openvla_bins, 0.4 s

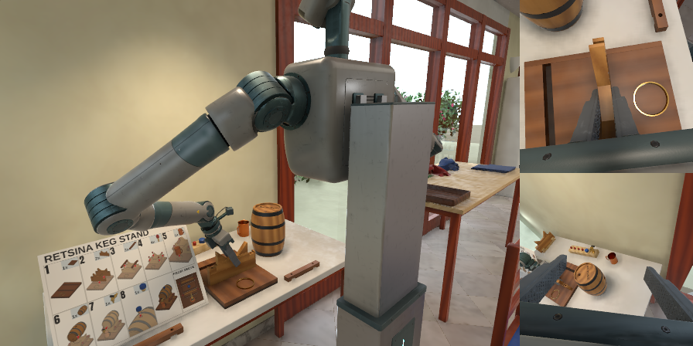R 325 -254 1347, -78 57 26, 44 21 87, 128. L -96 336 1106, 39 79 47, 62 15 -77, 18. Base. Camera 636, -3 -98 -21

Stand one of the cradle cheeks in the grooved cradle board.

128 128 128 128 128 128 255 128 132 129 128 128 128 1 128 128 128
